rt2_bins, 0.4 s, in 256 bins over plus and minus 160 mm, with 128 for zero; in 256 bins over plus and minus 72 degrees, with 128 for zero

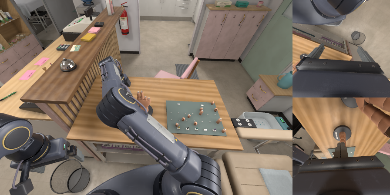R 553 -64 179, -12 -35 -93, 94 -34 1, 1. L 220 215 291, 0 0 -100, 0 100 0, 110. Camera 46 -19 739, 63 -18 -76, -27 -96 0

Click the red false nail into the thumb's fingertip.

0 128 128 127 128 128 128 255 128 128 128 128 128 128 0
